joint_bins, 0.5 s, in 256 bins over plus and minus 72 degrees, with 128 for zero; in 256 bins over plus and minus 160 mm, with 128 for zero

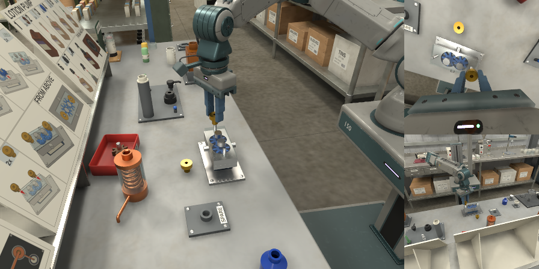R joints 51 62 82 97 -63 80 -166, 583 -32 916, 0 0 -100, 47 -88 0, 29. Torso joints 461. Base. Camera 681 594 1296, -8 -81 -57, -99 13 -4

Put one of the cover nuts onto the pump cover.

128 129 127 128 127 127 128 1 128 128 128 128
